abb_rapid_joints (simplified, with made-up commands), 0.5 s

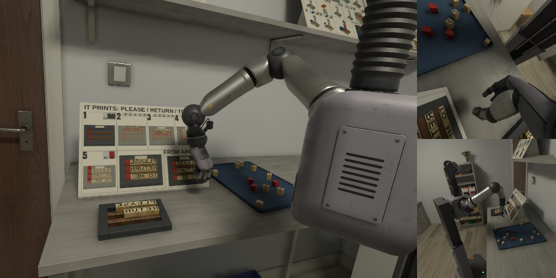R joints 130 35 26 103 124 63 57, 450 -221 73, 40 -28 -87, -86 22 -46, 15, tips 13 20 105, 13 59 105, 5 36 62, -8 34 55. Torso joints 821. Base. Camera 74 439 379, 46 -86 -23, -86 -49 10
MoveAbsJ [129.9,34.8,26.0,103.5,123.6,62.5,56.8], v10, fine, tool0;
g_MoveTo 15.4;
Set_thumb [12.8,19.8,104.8];
Set_index [12.7,59.3,105.4];
Set_middle [5.2,36.3,62.2];
Set_ring [-8.2,34.1,55.0];
Set_torso [820.8];
Set_base [0.0,0.0,0.0];

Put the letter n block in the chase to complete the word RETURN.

MoveAbsJ [148.4,42.3,-6.9,114.1,120.3,70.7,38.6], v400, fine, tool0;
Set_index [12.6,59.1,105.4];
Set_middle [5.1,36.4,62.5];
Set_ring [-8.1,34.0,54.6];
Set_base [0.0,0.1,0.0];
